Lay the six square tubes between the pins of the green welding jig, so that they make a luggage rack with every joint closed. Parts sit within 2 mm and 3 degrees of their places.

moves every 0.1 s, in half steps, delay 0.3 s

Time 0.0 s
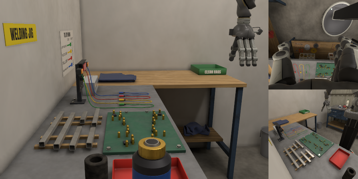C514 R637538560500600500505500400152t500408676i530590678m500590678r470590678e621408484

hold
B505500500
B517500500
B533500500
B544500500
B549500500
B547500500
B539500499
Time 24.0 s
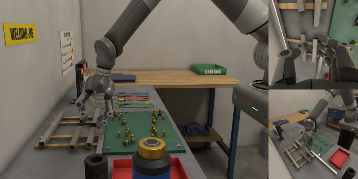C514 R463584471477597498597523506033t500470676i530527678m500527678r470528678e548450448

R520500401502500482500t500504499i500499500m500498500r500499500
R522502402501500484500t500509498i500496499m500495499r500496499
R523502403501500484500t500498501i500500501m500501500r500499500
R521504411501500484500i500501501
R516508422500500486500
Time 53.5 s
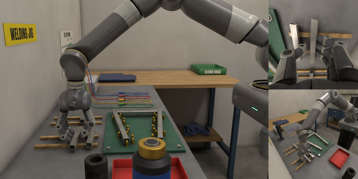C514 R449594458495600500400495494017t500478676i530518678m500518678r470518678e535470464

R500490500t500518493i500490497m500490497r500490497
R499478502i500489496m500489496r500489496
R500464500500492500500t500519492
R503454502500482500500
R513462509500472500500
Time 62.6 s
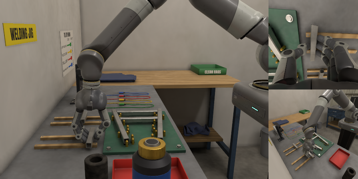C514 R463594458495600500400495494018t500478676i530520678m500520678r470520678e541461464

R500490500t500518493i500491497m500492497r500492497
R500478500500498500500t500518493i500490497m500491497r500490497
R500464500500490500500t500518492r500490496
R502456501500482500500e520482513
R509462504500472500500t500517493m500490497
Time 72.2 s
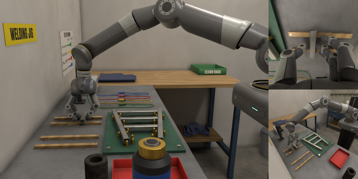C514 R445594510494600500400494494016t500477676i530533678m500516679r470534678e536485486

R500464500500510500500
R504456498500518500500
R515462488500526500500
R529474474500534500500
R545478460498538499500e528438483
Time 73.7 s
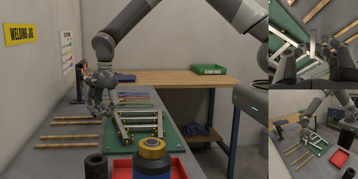C514 R473581486495600504423494564015t500478676i530533678m500516679r470534678e552452470

R560500449499536497500
R559500448499536497500
R559502448500538500500
R561504447500538500500
R560508449499536497500
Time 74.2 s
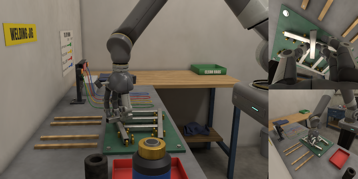C514 R490581471497600505451494587015t500478676i530533678m500516679r470534678e559442458

R555512453499534497500
R546512459500530500500
R534510470500522500500
R522506481501512498500
R510504492499506497500
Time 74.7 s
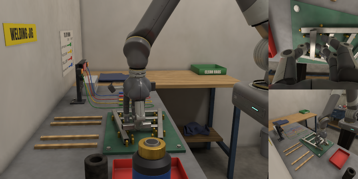C514 R506584457499600506485494599015t500478676i530533678m500516679r470534678e566436448

hold
hold
hold
R502508501499500502500
R502516501
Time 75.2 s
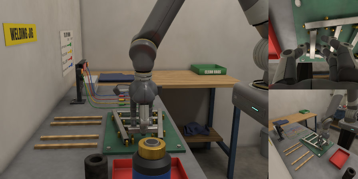C514 R511585454500600506494494600015t500478676i530533678m500516679r470534678e567435444

R502522501
R500524500
R500524500
R500522500
R500512500501500503500
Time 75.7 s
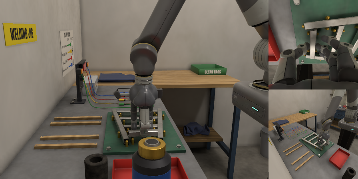C514 R511589454500600505494495600015t500478676i530533678m500516679r470534678e565436445

hold
R500500500500500500500t500502500m500498499
Rt500503500m500497499
Rt500505500m500495498
Rt500504500
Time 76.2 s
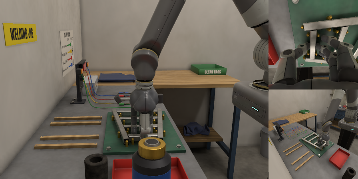C514 R511592454499600505494495600015t500478676i530533678m500516679r470534678e562438445

Rt500501500m500498500
Rt500499499i500501500m500501500r500501500
R500498500t500497499i500503500m500502500r500503500
R500496500t500496499i500504500m500503499r500504500
R500488500t500495500i500505500m500504500r500505500
R500478500t500488500i500508500m500516500r500508500
R500466500i500504500m500515500r500504500
R500454500i500499500r500501500
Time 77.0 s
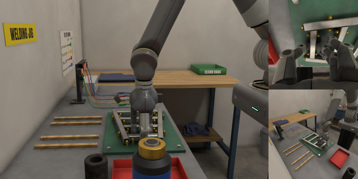C514 R511592454499600505494495600021t500475676i530536678m500519679r470536678e562438445

R500432500i500496500m500504499r500496500e554470505
R500410500i500494500r500494500
R501402503r500494500
R500406500
R498426499
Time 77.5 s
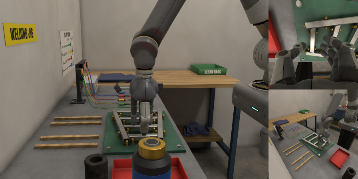C514 R511580454499600505493495600047t500464676i530539678m500535678r470541678e571433445

R500452500
R500478500
hold
hold
hold
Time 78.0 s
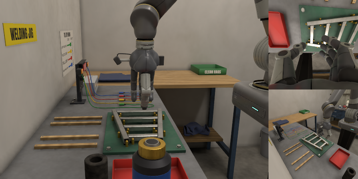C514 R511558454499600505494494600048t500463676i530535678m500535678r470535678e587426444

hold
hold
hold
hold
hold
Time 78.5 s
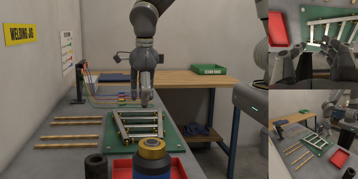C514 R511558454499600505494495600048t500463676i530535678m500535678r470535678e588426444

hold
hold
hold
hold
hold
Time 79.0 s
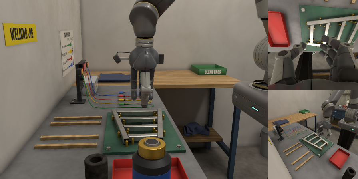C514 R511558454499600505494495600048t500463676i530535678m500535678r470535678e588426444

done
